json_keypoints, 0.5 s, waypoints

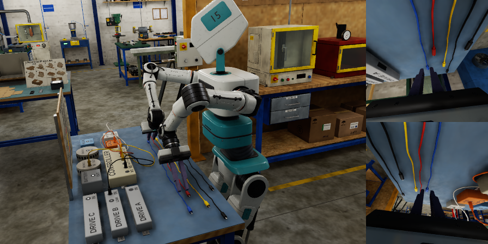R 383 -243 61, 2 -71 -71, 100 3 0, 20. L 370 318 61, -2 71 -70, -100 -2 0, 20. Base. Camera 659 1348 720, -26 -90 -34, -95 29 -4
{"right": {"points": [380.7, -158.2, 145.8, 363.0, -243.7, 61.1, 402.6, -242.5, 60.9]}, "left": {"points": [372.4, 232.8, 145.4, 350.7, 317.4, 60.8, 390.3, 318.4, 60.9]}, "base": [0.0, 0.0, 0.000]}

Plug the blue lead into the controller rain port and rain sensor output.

{"right": {"points": [383.6, -224.3, 104.8, 366.9, -310.1, 20.2, 406.5, -308.5, 20.0]}, "left": {"points": [370.1, 296.2, 106.8, 348.8, 380.4, 21.6, 388.4, 381.0, 21.6]}, "base": [-0.1, 0.0, 0.000]}
